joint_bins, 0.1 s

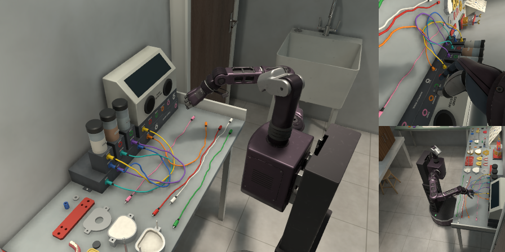R joints 104 68 -100 111 91 -47 -54, 530 -229 205, 60 -21 -77, 14 98 -16, 10, tips 12 23 105, 13 55 106, 6 36 62, -8 34 56, -18 33 49. Torso joints 667. Base. Camera -147 734 1012, 45 -64 -62, -81 -58 0

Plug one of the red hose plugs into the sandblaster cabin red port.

128 128 127 129 124 127 134 32 128 128 128 128 128 128 128 128 128 128 128 128 128 128 128 128 128 128 128
